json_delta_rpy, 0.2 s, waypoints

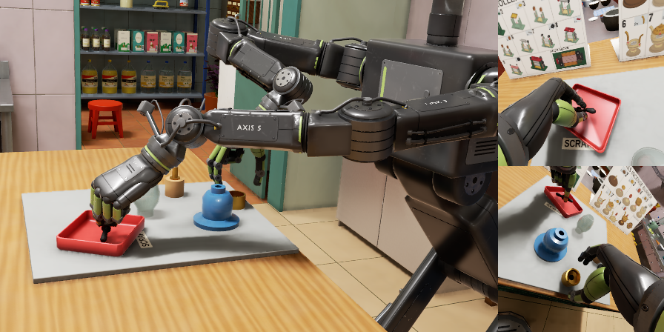R 398 -156 70, 0 0 -100, 94 -35 0, 66, tips 15 6 125, 24 87 125, 7 88 126, -10 40 66, -21 40 60. L 698 -103 48, 6 -37 -93, -99 -16 0, 0, tips 10 -35 125, 18 -55 126, 6 -45 63, -10 -43 56, -22 -42 51. Base. Camera 1033 852 459, -52 -80 -29, -85 53 7

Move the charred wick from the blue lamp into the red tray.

{"right": {"position": {"x": -0.1, "y": -0.1, "z": 0.0}, "grip": 0.70, "thumb": {"thumb_x": 0.1, "thumb_y": 0.1, "thumb_z": 0.0}, "index": {"index_x": 0.0, "index_y": -0.1, "index_z": 0.0}, "middle": {"middle_x": 0.0, "middle_y": -0.1, "middle_z": 0.0}, "ring": {"ring_x": 0.0, "ring_y": -0.1, "ring_z": -0.1}, "little": {"little_x": 0.5, "little_y": 0.0, "little_z": -0.7}}, "left": {"position": {"x": 0.1, "y": -0.9, "z": -5.5}, "thumb": {"thumb_x": 6.9, "thumb_y": -24.8, "thumb_z": -8.9}, "index": {"index_x": 2.4, "index_y": 22.8, "index_z": -10.5}, "middle": {"middle_x": 0.0, "middle_y": 0.0, "middle_z": -0.1}, "ring": {"ring_x": -0.5, "ring_y": 0.6, "ring_z": 0.4}, "little": {"little_x": 0.6, "little_y": 0.8, "little_z": 0.3}}, "base": {"forward": -0.1, "left": 0.0, "turn_left": 0.0}}
